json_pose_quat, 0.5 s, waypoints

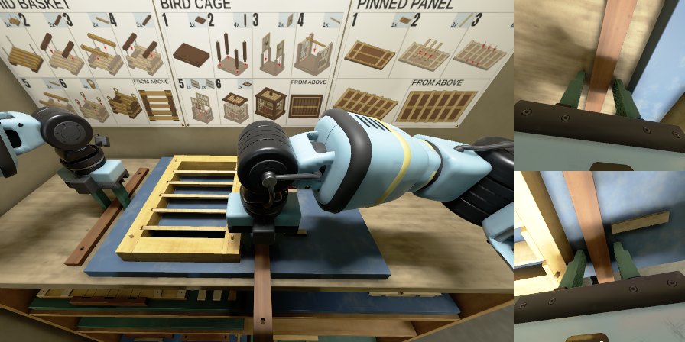R 425 -16 41, 1 0 -100, -3 -100 0, 44. L 559 353 14, 0 0 -100, -4 -100 0, 44. Base. Head -1 40. Camera 234 -2 383, 77 -2 -64, -2 -100 0
{"right": {"position": [0.425, -0.016, 0.041], "rotation": [0.000, -1.000, 0.013, -0.006], "gripper": 0.044}, "left": {"position": [0.559, 0.353, 0.014], "rotation": [0.001, -1.000, 0.018, 0.000], "gripper": 0.044}, "base": [0.000, 0.000, 0.000], "head": [-0.021, 0.691]}

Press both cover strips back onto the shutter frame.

{"right": {"position": [0.425, -0.016, 0.044], "rotation": [0.000, -1.000, 0.013, -0.005], "gripper": 0.000}, "left": {"position": [0.560, 0.353, 0.018], "gripper": 0.000}}
